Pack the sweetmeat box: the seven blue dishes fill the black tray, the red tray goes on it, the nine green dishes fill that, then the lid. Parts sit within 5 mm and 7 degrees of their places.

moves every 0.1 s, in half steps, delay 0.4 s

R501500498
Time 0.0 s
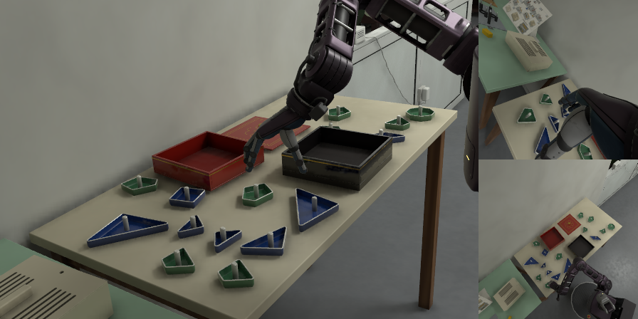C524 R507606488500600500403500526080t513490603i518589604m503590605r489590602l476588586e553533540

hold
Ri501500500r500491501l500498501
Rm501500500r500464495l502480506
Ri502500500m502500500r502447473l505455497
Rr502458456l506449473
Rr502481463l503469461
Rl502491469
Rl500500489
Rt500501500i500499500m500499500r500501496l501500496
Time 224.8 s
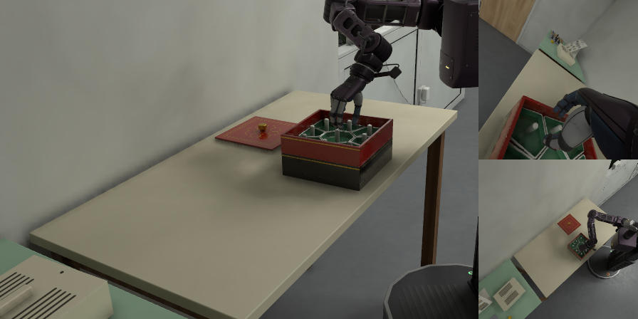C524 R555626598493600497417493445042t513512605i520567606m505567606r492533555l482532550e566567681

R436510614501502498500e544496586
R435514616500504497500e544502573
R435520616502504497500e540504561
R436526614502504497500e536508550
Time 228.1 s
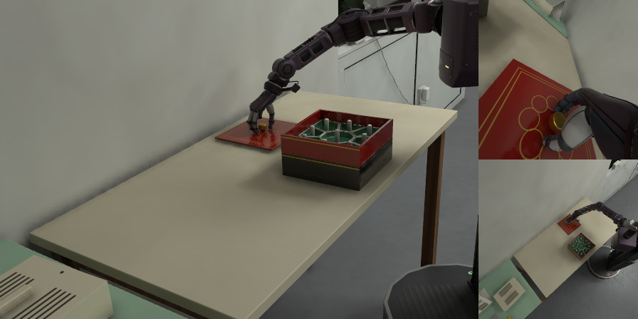C524 R505660688500600500413500451036t513515605i519564606m505564606r492533555l482532550e583589717

Rt500506500i500494500m500494500
Rt500506500i500499500m500494500
Rt500506499m500500499
Ri500495498m500497498
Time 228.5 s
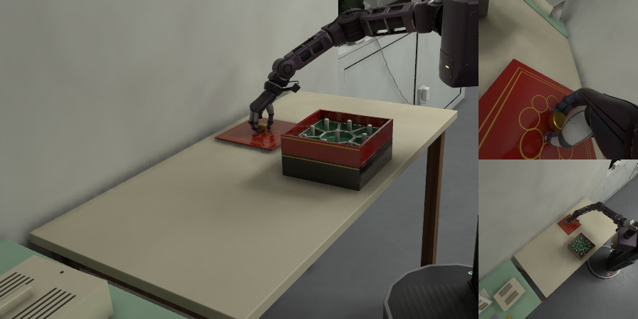C524 R505660688500600501413500452024t513520605i520558606m505557606r492533555l482532550e583589717

Rt501511496i499491497m500493497r500501498l501501498
Rt501517494i499488496m500490496r500500497
R501494498t501517494i498488497l501500498
R501482498m500495498r500500498l500500498
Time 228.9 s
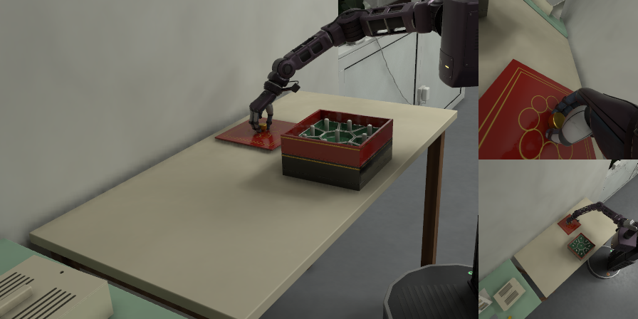C524 R505660688500600501413500451020t513524605i520557606m505555605r492533555l482532550e583589717

R503462495r500500498l500500498
R508442489r500500498l500500498e505454513
R514428480
R522422466i499490497m499494497r500500498l500500498
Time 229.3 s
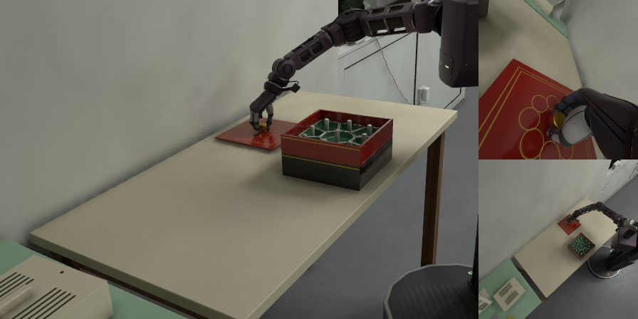C524 R505659688500600501413500451016t513525604i520555605m505552605r492534552l483533548e583588717

R530424455
R536428447500498500500
R539432442t503517494i498490497r500501498l500501498
R540436440
